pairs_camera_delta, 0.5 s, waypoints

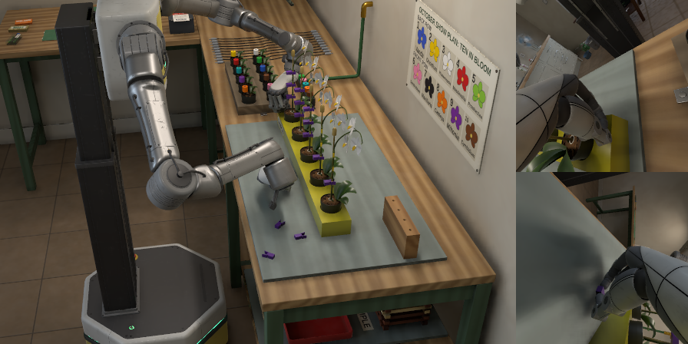R 74 44 2032, 49 29 82, -74 -36 57, 0, tips 18 41 122, 18 69 124, 7 47 80, -11 43 71. L 86 -214 2347, 15 90 40, 78 -36 52, 0, tips 19 -46 120, 20 -55 121, 7 -49 67, -11 -47 60. Base. Camera 1163, -2 -84 -54

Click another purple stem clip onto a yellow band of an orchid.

R: position x=+3 y=-18 z=-14 rotation rx=-0.4 ry=-0.3 rz=-0.1 grip=+1 thumb thumb_x=+3 thumb_y=+26 thumb_z=-13 index index_x=+5 index_y=-26 index_z=-15 middle middle_x=+0 middle_y=+0 middle_z=-6 ring ring_x=+0 ring_y=+0 ring_z=-6 | L: position x=+0 y=+8 z=+6 rotation rx=-0.5 ry=-0.7 rz=+0.4 thumb thumb_x=+3 thumb_y=-27 thumb_z=-13 index index_x=+6 index_y=+24 index_z=-16 middle middle_x=+0 middle_y=+1 middle_z=+1 ring ring_x=+0 ring_y=+0 ring_z=+0 | base forward=+0 left=+0 turn_left=+0.0
